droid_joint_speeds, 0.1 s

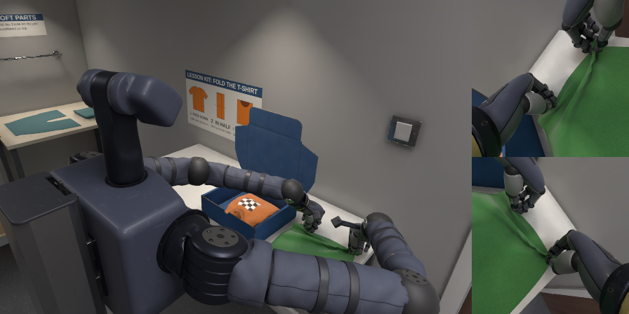R joints 77 56 -92 84 87 -38 -1, 621 -284 835, 0 6 -100, 87 48 3, 0, tips 16 47 121, 17 58 126, 4 53 124, -12 50 122, -28 53 109. L joints 72 -5 -85 62 37 -67 55, 627 -130 836, 6 9 -99, -95 32 -3, 0, tips 15 -43 125, 21 -55 126, 4 -52 126, -13 -47 121, -28 -50 110. Torso joints 647. Base. Camera -213 -516 1549, 67 59 -44, 67 -75 1

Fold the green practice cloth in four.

[0.03, 0.03, 0.01, 0.05, -0.01, -0.03, 0.03, 1.00, 0.000, 0.000, 0.000, 0.000, 0.000, 0.000, 0.000, 0.000, 0.000, 0.000, 0.000, 0.000, 0.000, 0.000, 0.000, 0.04, 0.01, -0.01, 0.11, -0.06, -0.10, 0.07, 0.98, -0.001, 0.016, -0.005, 0.000, 0.000, 0.000, 0.000, 0.000, 0.000, 0.000, 0.000, 0.000, 0.000, -0.026, 0.000, 0.000, 0.000, 0.000, 0.00]
